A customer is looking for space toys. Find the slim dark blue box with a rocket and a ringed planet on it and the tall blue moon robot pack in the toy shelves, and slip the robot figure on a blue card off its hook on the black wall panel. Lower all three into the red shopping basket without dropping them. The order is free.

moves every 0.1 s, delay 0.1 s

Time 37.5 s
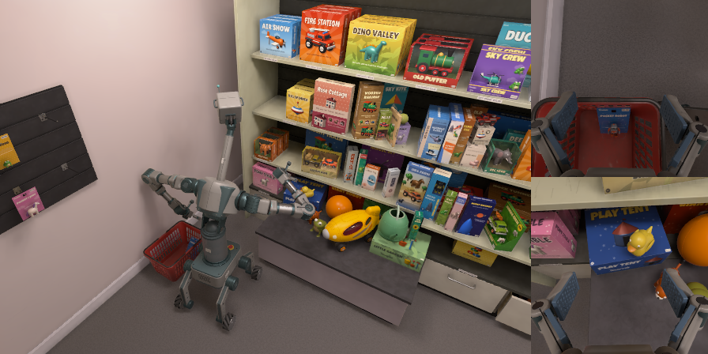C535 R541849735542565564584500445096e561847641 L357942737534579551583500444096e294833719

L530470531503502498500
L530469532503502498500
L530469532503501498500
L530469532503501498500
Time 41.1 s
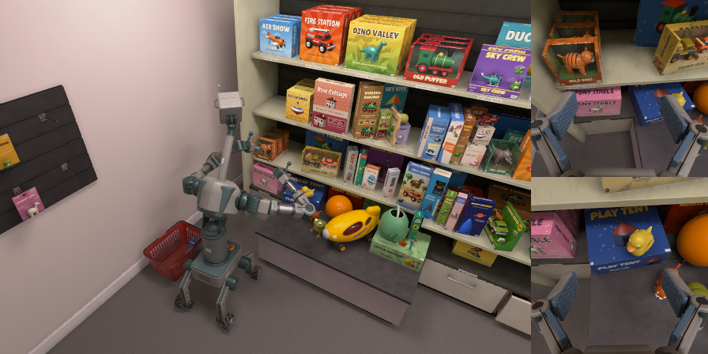C535 R541849735542565564584500445096e561847641 L484801767558544569576501436096e402829762

L504492499501500499500
L500496499
hold
hold
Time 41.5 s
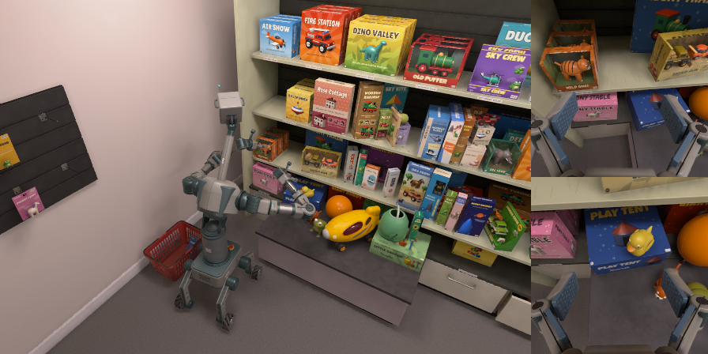C535 R541849735542565564584500445096e561847641 L487797766558542569576501436096e405826761

hold
hold
L498499499
L497499499
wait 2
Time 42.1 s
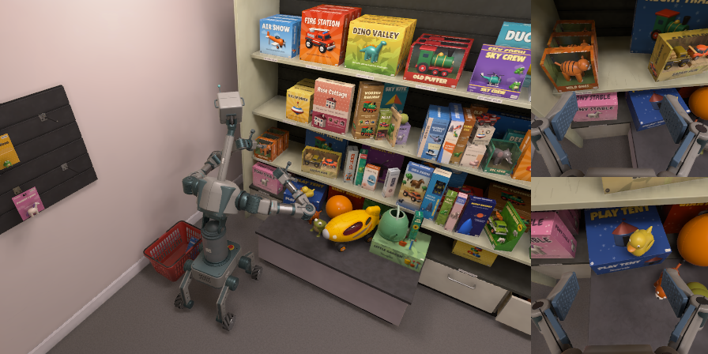C535 R541849735542565564584500445096e561846641 L487798766558542570576500435096e404826761

hold
R499495499 L498495499
R499488499e499493500 L498488498501501499500e493487500
R498479499501500499500e497484498 L498479497e486473499
R498472498e496477497 L496472496501500499500e485465496
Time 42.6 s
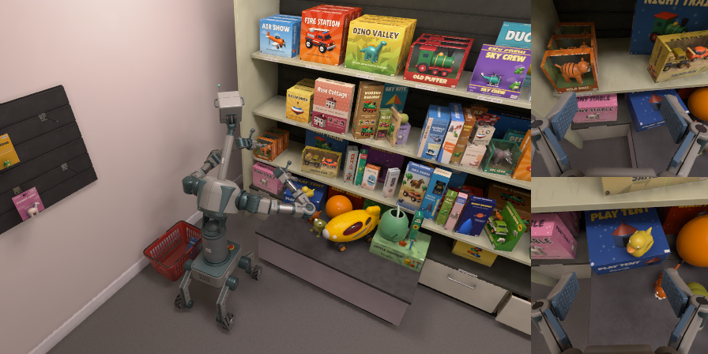C535 R542846735542564564584500445096e561845641 L487794766559541569576501435096e403823761

R498471498501500500500e496476498 L497471496e487465495
R499473500e496478499 L499474500e489468494
R499477500e496479499 L499477501e491473494
R499478499e496479498 L499478500e492476494
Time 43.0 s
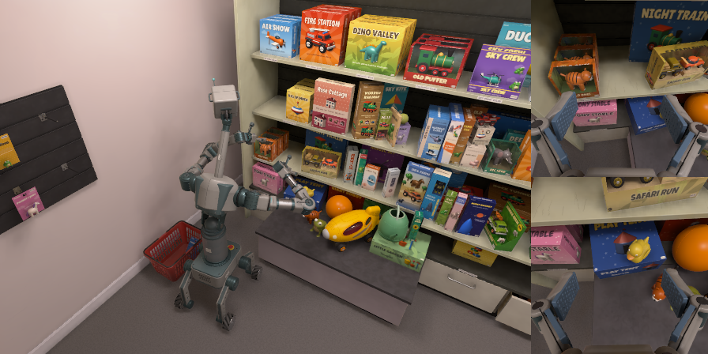C535 R541834735542563565584501445096e559834640 L486782765559540570576500435096e397807759

R499480499e496480498 L498480499e492477494
R499480500e496480498 L498481500e492477494
R499481500e496481498 L499482500e493478494
R499480500e496480499 L499480500e493477494
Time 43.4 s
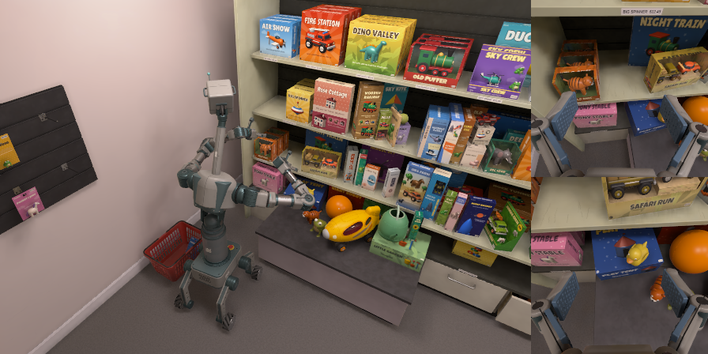C535 R541826734542563565584501445096e558825638 L486774765559540570576500435096e393795757

R499482500499500500500e496481499 L499482500e494478494
R498484500e496482498 L499486502499500501500e493480494
R499490500e496485496 L500490502e493483495
R499496500499500500500e497493498 L500497501e495491498
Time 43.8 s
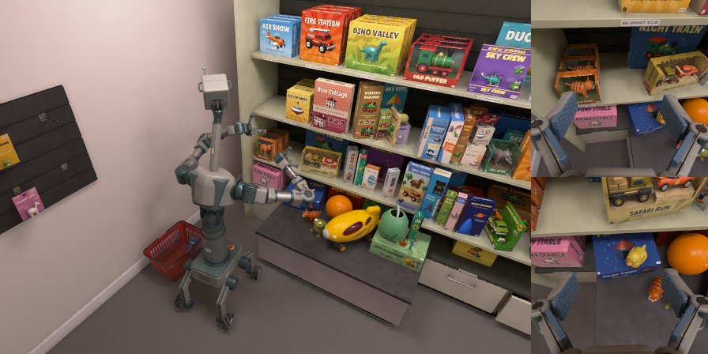C535 R541819735542564565584501445096e556815637 L486767766559541570576500435096e390784754

R499500500 L499501501
hold
hold
hold
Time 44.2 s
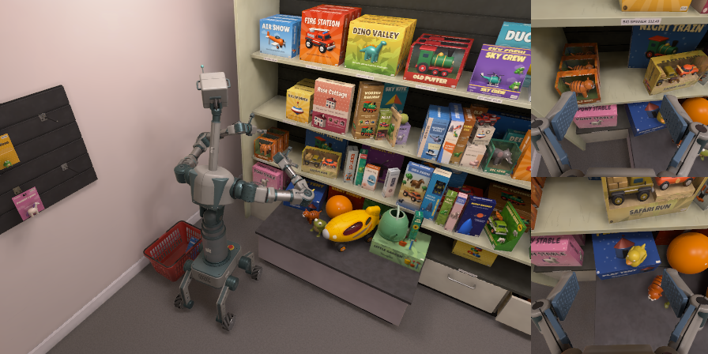C535 R541820735542565564584500445096e555814636 L487768767559542569576500435096e389782753

hold
B500495500
B499486499
B499475498
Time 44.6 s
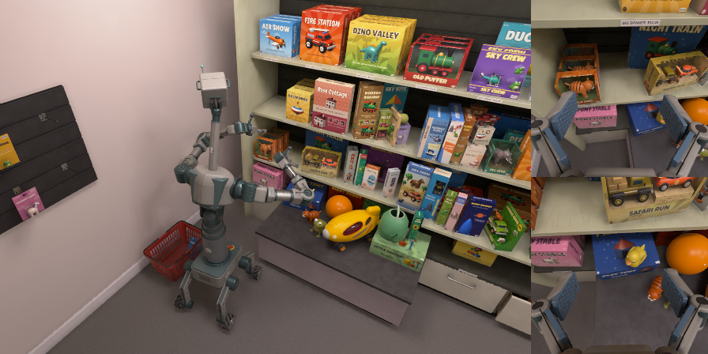C535 R542819735542565564584500445096e556813636 L487767766559541569576500435096e389782753

B498464497
L507498495500500501500 B498455496
B497448495
B497442494
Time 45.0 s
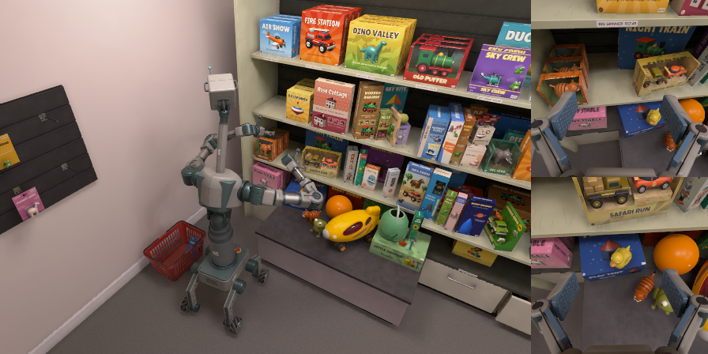C535 R558819725543565563583500444096e569813627 L504767758560542568575500434096e404782746

B497439494
R499498499 B497436494
B496435494
L498498500 B496436494
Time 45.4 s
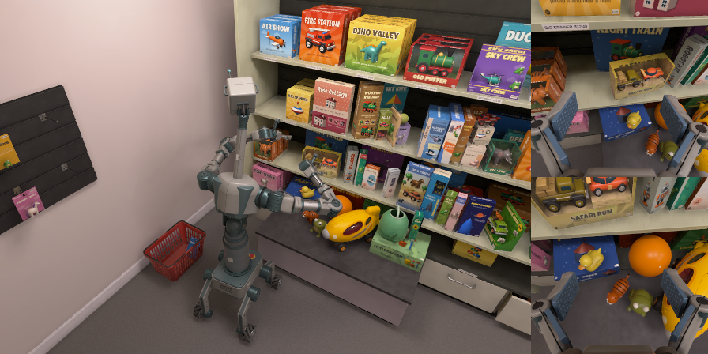C535 R585819710544565562582500443096e593813612 L532767743561542567574500433096e430782734

B497437494
B497442494
B497448495
B498455496
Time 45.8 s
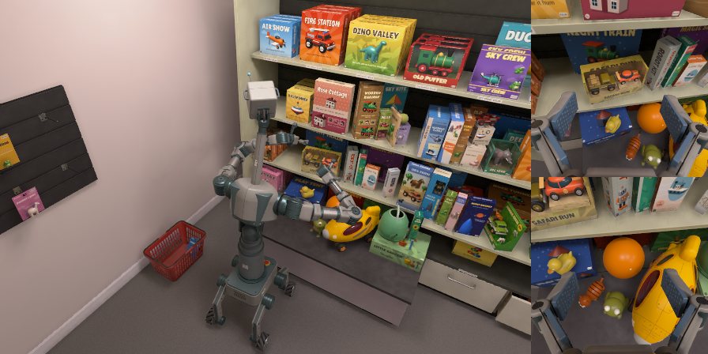C535 R611819694545565562581500441096e617813596 L558767728562542566573501432096e456782721

B498463497
B499474497
B499484498
B500493499
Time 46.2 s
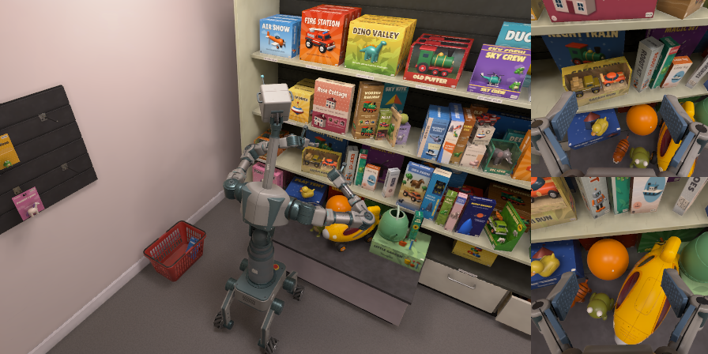C535 R625819685545565562580501441096e631814587 L572767720562542566572501431096e471782713

B500496500
B499492500
B499484500
B499476501
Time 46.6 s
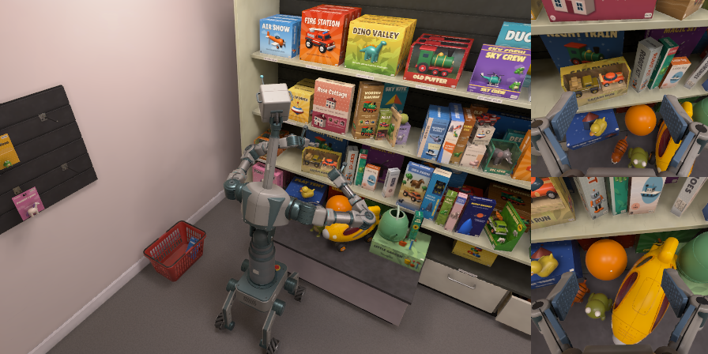C535 R625818685546565561580499441096e634814586 L572767720563542566572499431096e473782712

B498469501
B497464500
B497460500
B497456500
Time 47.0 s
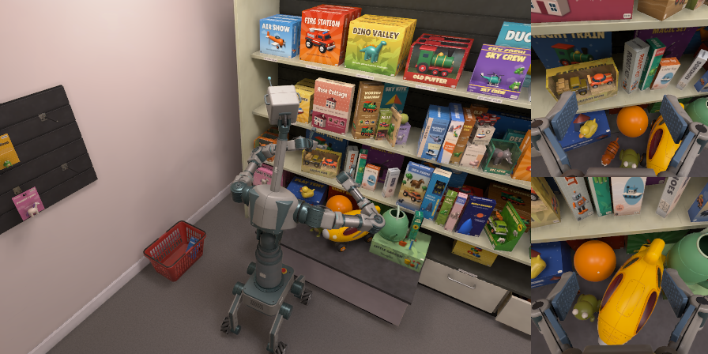C535 R638819677546565561580500440096e645813577 L586767711563542566572500431096e486782705

B497451500
B497447501
B496442501
B496438500
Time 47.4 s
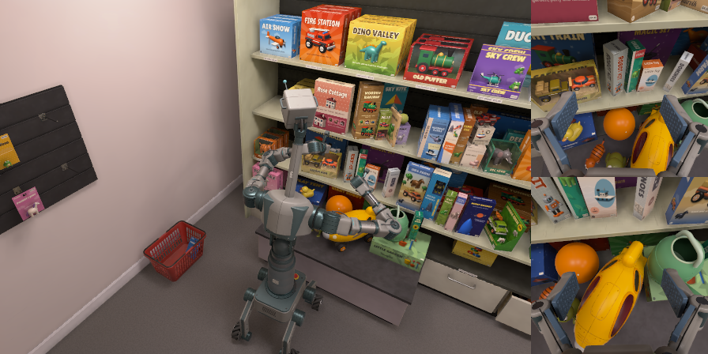C535 R657819665545565561580500441096e663813567 L604767700563542566572500431096e504782694

B496435500
B495432500
B495431500
B495429500
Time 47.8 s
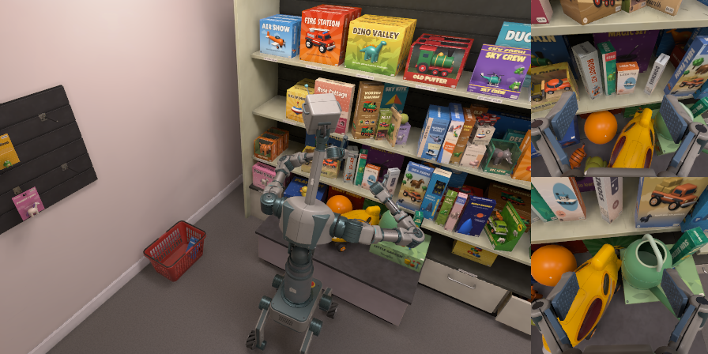C535 R682819650545565561580500441096e688813552 L630767685563542566572500431096e528782679

B495428500
B495427500
B496427501
B496429501
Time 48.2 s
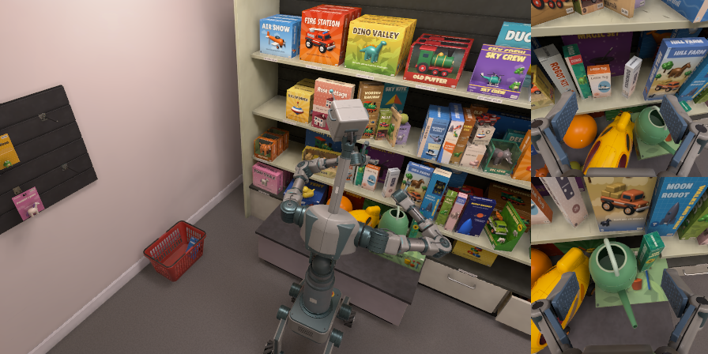C535 R709819633545565561580500441096e715813536 L657767668563542566572500431096e555782662

B495430500
B495432500
B496435500
B496439500
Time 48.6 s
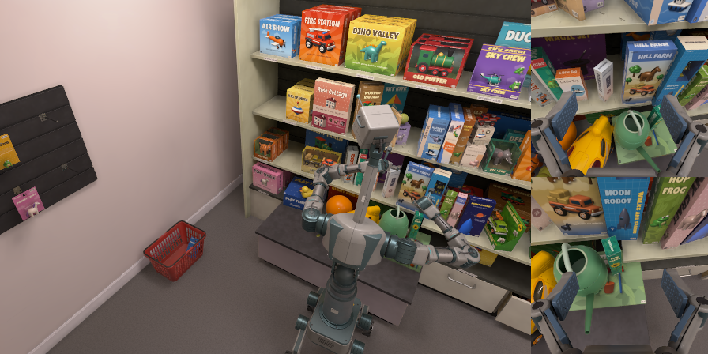C535 R736819618545565562581500441096e741813520 L683767652562542566573500431096e581782646

B496442500
B496446500
B497450500
B497455500
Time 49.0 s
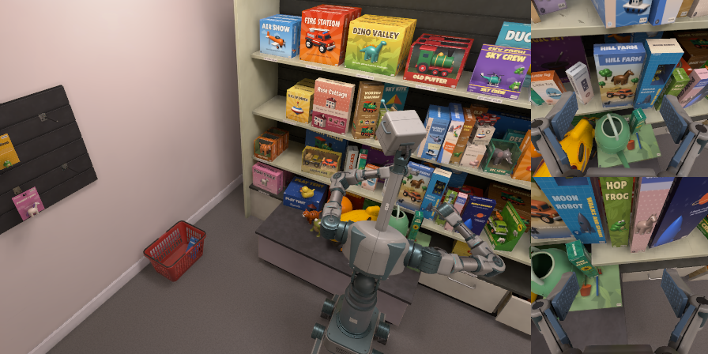C535 R757819605545565562581500441096e763813507 L705767639562542566573500431096e603782633

B497460501
B498466500
B498472500
B499478500
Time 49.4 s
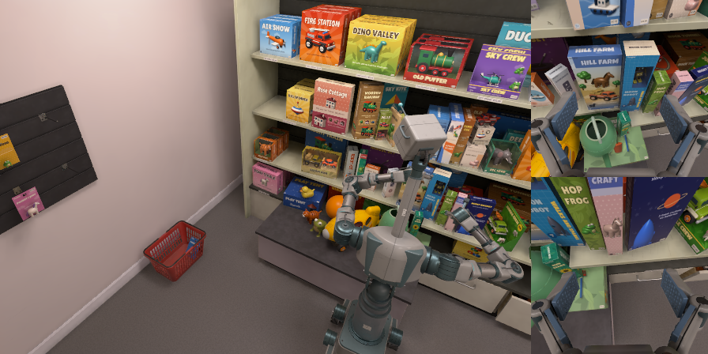C535 R772819596545565562581500441096e779813498 L719767630562542566573501431096e618782624

B499484500
B499491500
B500495501
B504489504
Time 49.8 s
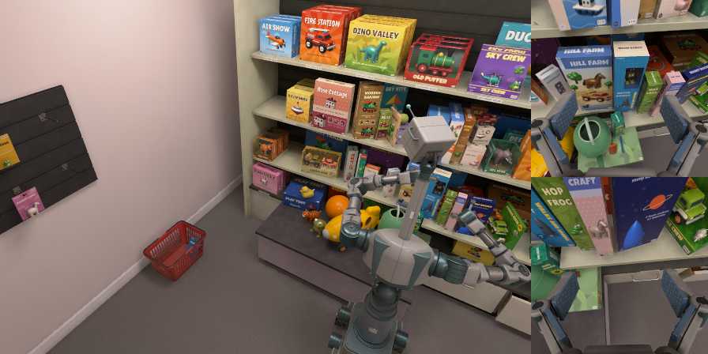C535 R777819593545565562581500441096e785813495 L724767627562542566573501431096e624782620

B509475510
B513462516
B515454519
B515455518
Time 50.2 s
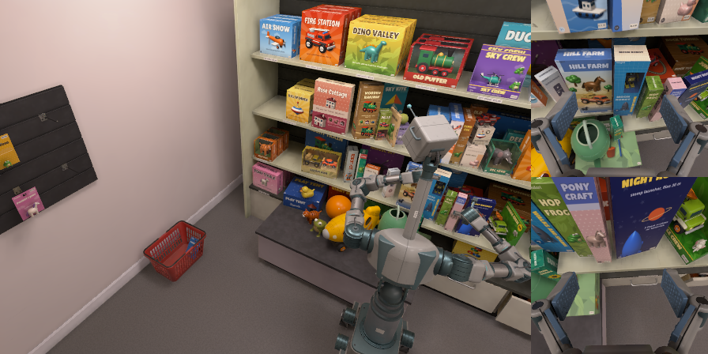C535 R784818597543565563583499444096e795813496 L729767630560542568575499434096e632782618

B511466514
B506483508
hold
hold
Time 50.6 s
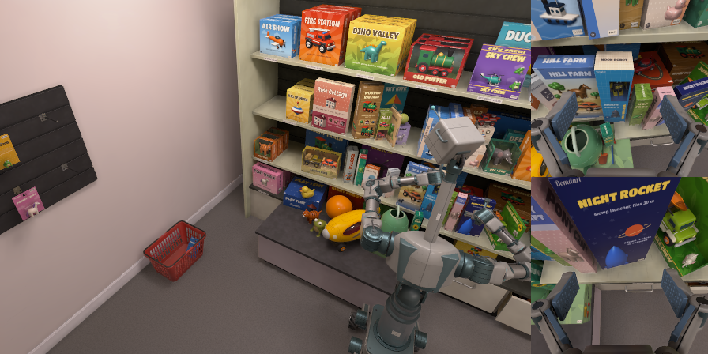C535 R798820598540565565585501447096e811813500 L744768628557542570577502437096e643782614

hold
hold
hold
hold
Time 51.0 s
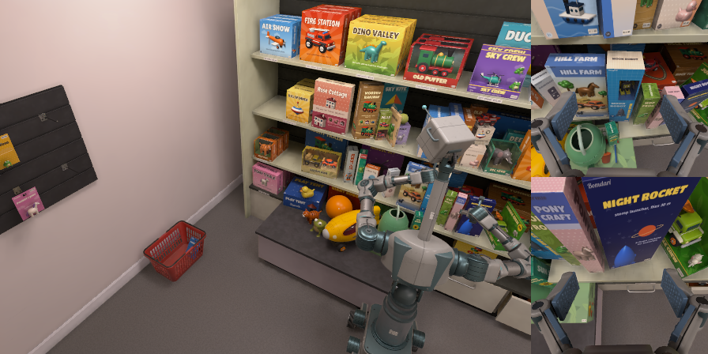C535 R792818600541565564585499447096e809813502 L737767631558542570577500437096e640782616

hold
hold
hold
R498498500 L497499500 B500500500
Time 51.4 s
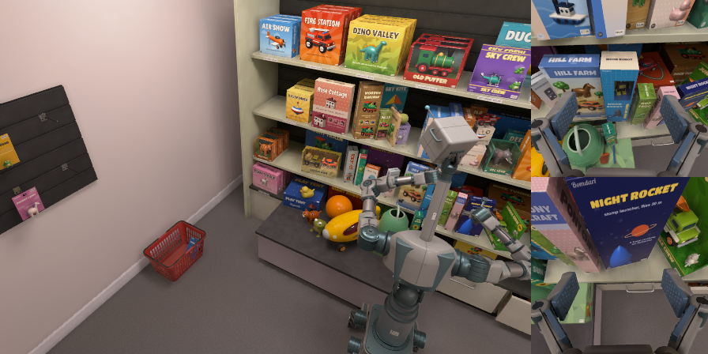C535 R795819599541565565585500447096e811813500 L740767630557542570577501437096e642782615

L500502502
R499498499 L504506505499500501500
L509513510497499502500
L512519515497499503500
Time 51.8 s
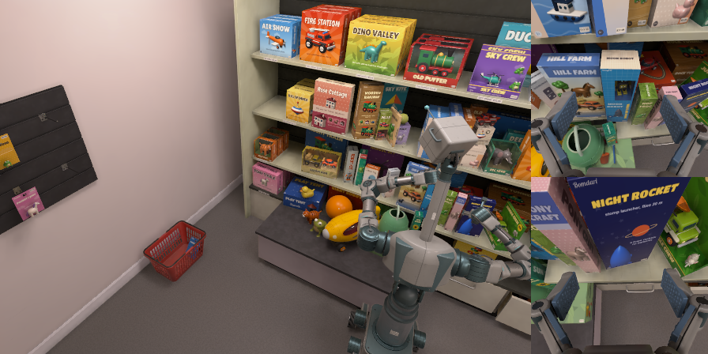C535 R795819599541565565585500447096e811813500 L741770632557543570577500437096e642782615

L515524519496499503500
L517527521496499503500
L518529522496499504500
L517529522495499504500
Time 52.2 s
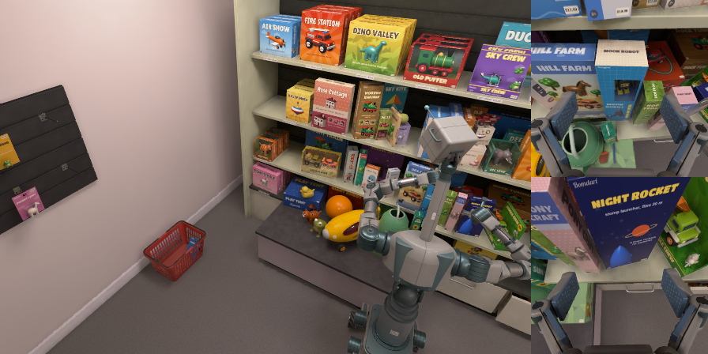C535 R795819599541565565585500447096e811813500 L749782640553551568579501438096e647786614

L516525519496499503500
L513521517497499502500
L509514512498500501500
L504508506498500501500
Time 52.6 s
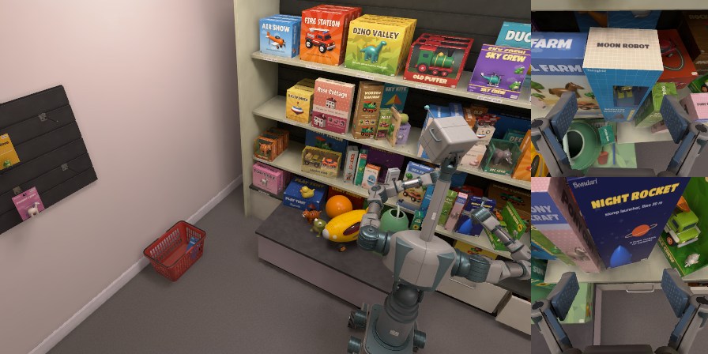C535 R795819599541565565585500447096e811813500 L756793649549558565580501439096e654790612

L501503502
hold
hold
hold
L500498500
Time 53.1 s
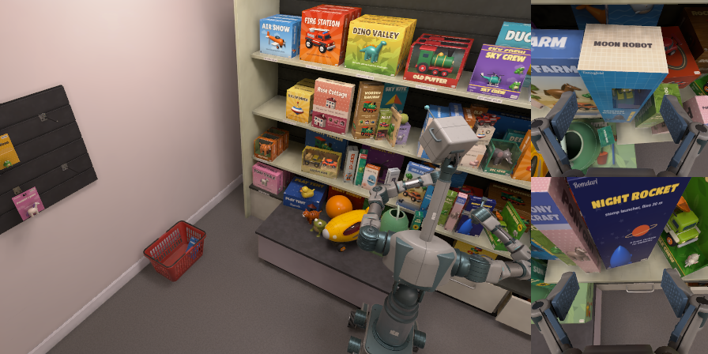C535 R795819599541565565585500447096e811813500 L757795650549559564579500439096e656791611

L501498501
L503500503
L505503505
L506505507
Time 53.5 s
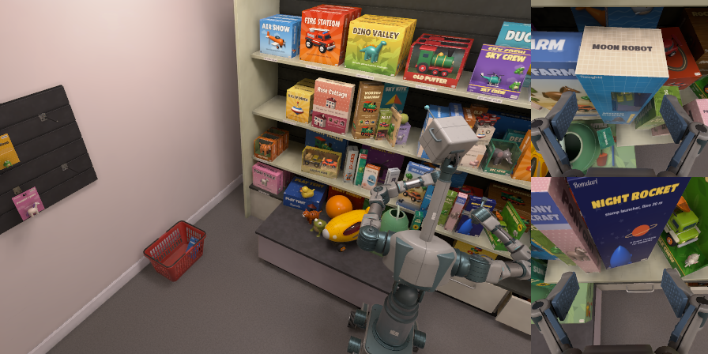C535 R795819599541565565585500447096e811813500 L759795652549559564580500439096e657790611

L505506508
L505507508
L505507508
L505506507
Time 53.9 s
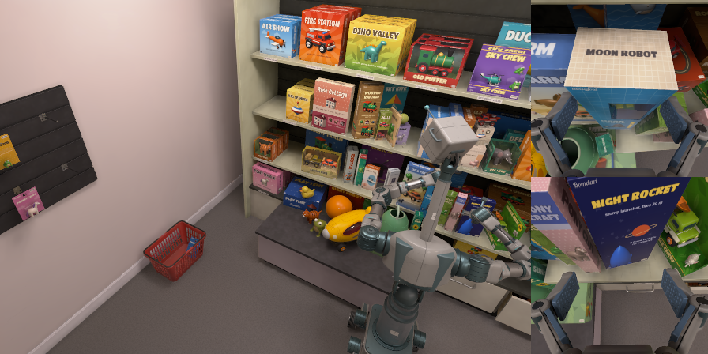C535 R795819599541565565585500447096e811813500 L762799655549559564580500439096e659791609

L503504506501500500500
L501501503
hold
L498498499
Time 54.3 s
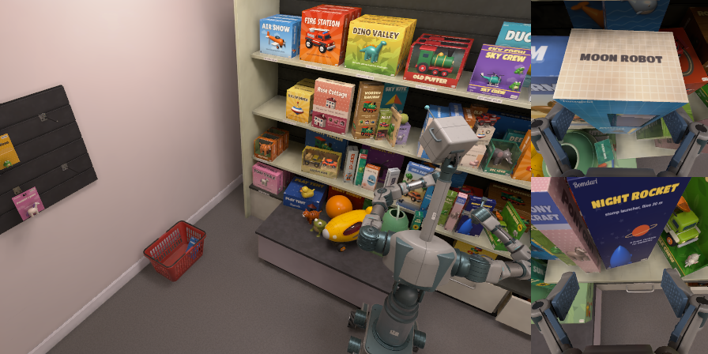C535 R795819599541565565585500447096e811813500 L764801658549558565579501439096e661792608

hold
L498498499500500500491
hold
hold
hold
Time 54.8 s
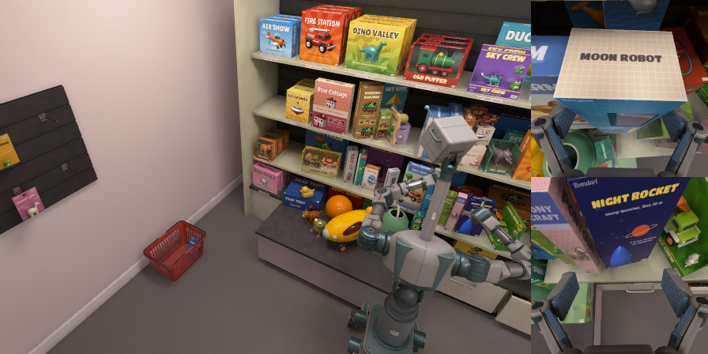C535 R795819599541565565585500447096e811813500 L764801658549559565579501439092e661792608

hold
L498499499500500500494
hold
hold
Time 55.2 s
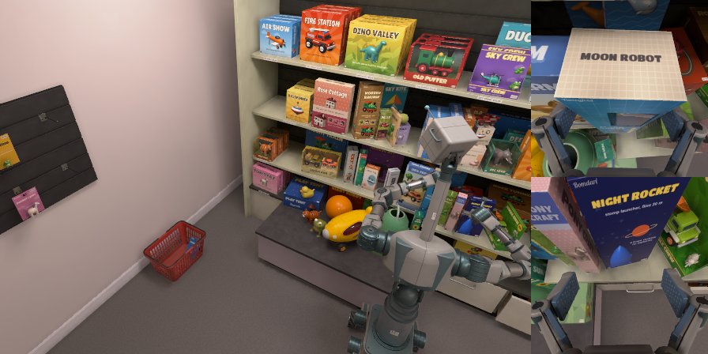C535 R795819599541565565585500447096e811813500 L764801658549558565579501439092e661792608

L497498497501500499500
L495497494502500498500
L492495489503499497500
L489492485504499496500
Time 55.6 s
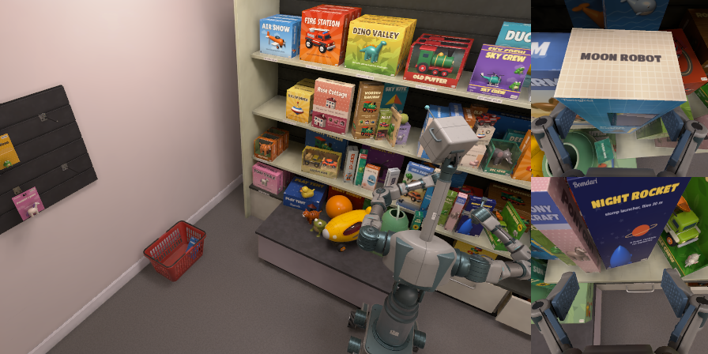C535 R795819599541565565585500447096e811813500 L762801656549556566580501440092e660793609

R499496499 L490485484505500496500
R499494499500502500464 L491480487504499497500
R500486501500506500500 L493472491502499498500
R501477503499510500500 L495467494
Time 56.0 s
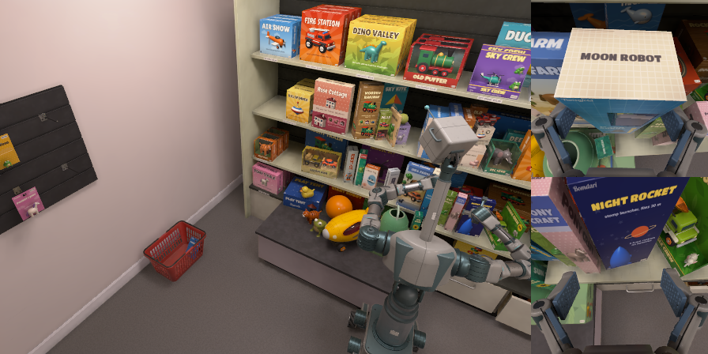C535 R795818599542565563583500445090e811813501 L759795650551551570581501441092e655794611

R501468504499513500500 L493465493
R501463505499516501500 L491467489
R502465506499517501500e491476536 L485471482500500500500
R502470507499518500500e492469530 L480476476498500501500
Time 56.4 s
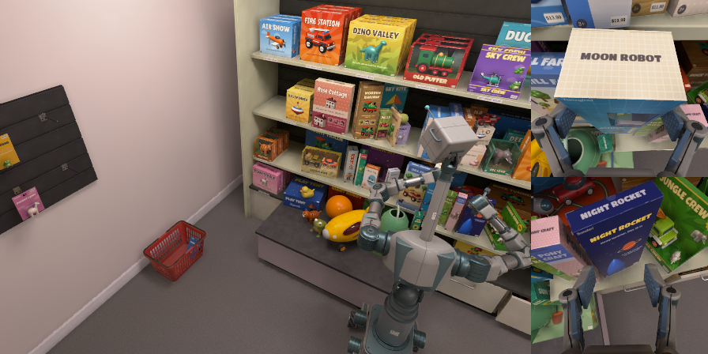C535 R796804601553567553570501429060e808809514 L756782646551551570581501441092e655786611

R503480509499518501500e491473527 L474483470497500501500
R503491511500518501500e490478524 L471489468497500501500
R504497513500518501500e490475520 L466495477498498502500
R504498513500518501500e490471517 L461496488498497501500
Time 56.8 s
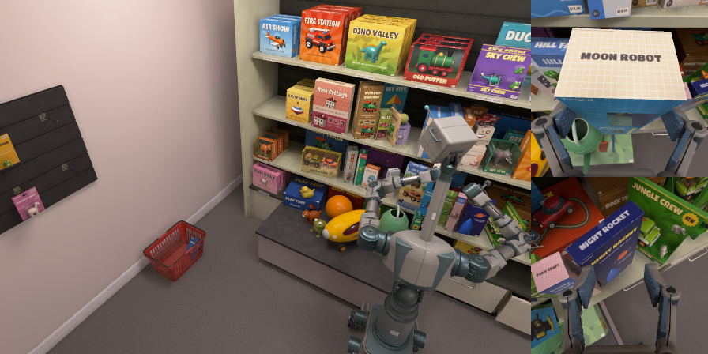C535 R798798606564568535548500412060e804797526 L745776634549555567581500441092e650783613

R504499512500518501500e487472519 L455497500499496500500
R503500513500518502500e485476520 L452499511499495500500
R503499513500517502500e483477520 L451499516500495500500
R504499513500517501500e480480522 L450499517500495500500
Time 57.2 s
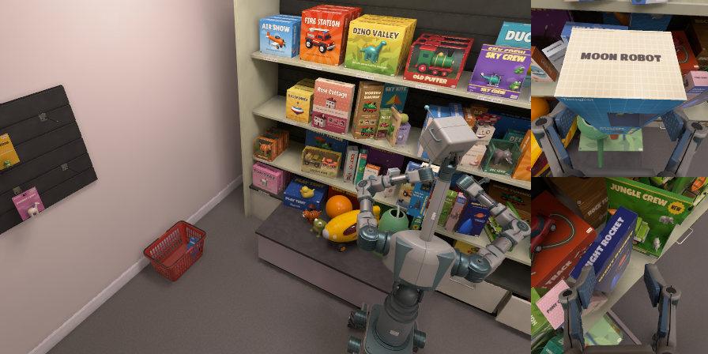C535 R800799612569571516522501402060e799784534 L726776636544557569584500446092e637784616

R504498513501518501500e477483524 L449498515500495500500
R503499512501518502500e475488526 L450498515500494500500
R503499513500517502500e472492527 L451499516500494500500
R504499513500517501500e468494529 L451498516500495500500
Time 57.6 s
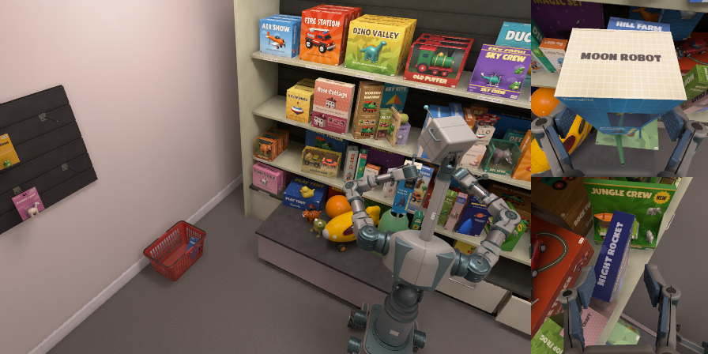C535 R803799618569572496494501400060e789776543 L704776643539557572588500453092e620786618

R503498512500517501500e464497529 L452498515500495500500
R502498511501515501500 L456498513500495499500
R501500508501511501500 L466498510500496500500
R501501504500507500500 L479498506500497500500
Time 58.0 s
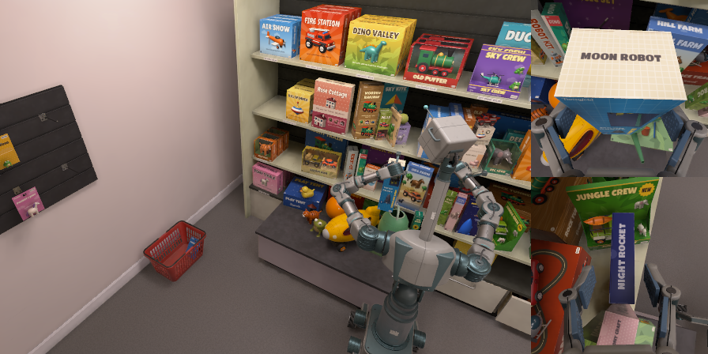C535 R804799624564574479469500405060e775773555 L684776649534557575591499459092e602789616

R501500500500503500500 L491497501
hold
hold
hold
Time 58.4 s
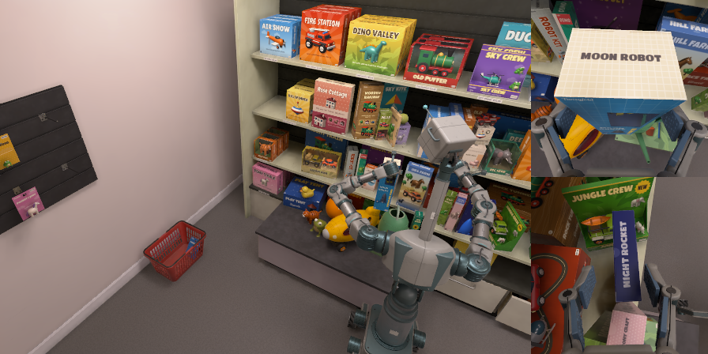C535 R804799626563574476465500406060e770774559 L681776651532558575592500461092e598789615

hold
hold
L501497497
L502497497
hold
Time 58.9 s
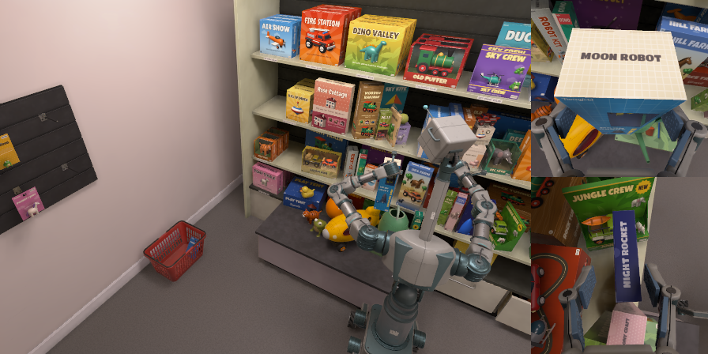C535 R804799626563574476465500406060e770774559 L681776650532558575592500461092e598789615

hold
hold
R502502496
R505506494
R510511491
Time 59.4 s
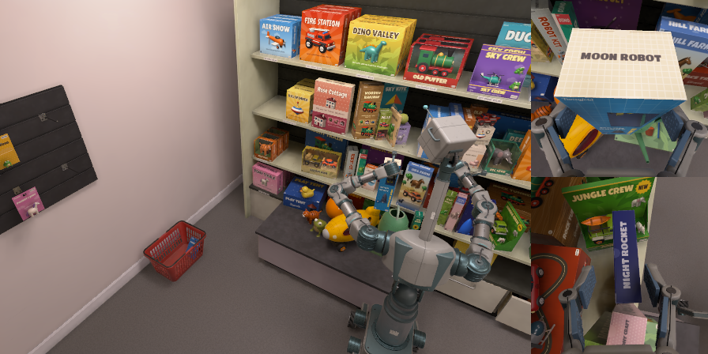C535 R805800625563574476465500406060e770774558 L681776651532558575592500461092e598789615

R512514490
R513515489501499501500
R512514489
R510511490
